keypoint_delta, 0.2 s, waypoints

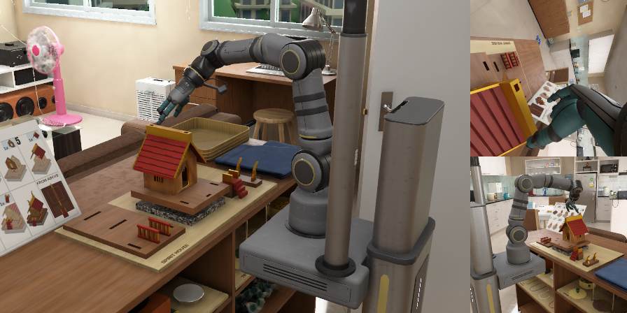R -185 447 1478, -46 85 24, -50 -2 -87, 52, tips 12 -1 105, 16 81 106, 3 47 90. Base. Camera 728, 0 36 93, 100 0 0

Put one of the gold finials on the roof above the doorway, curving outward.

R500500500504500507496500494t501491499i497508498m502490477 B500500500
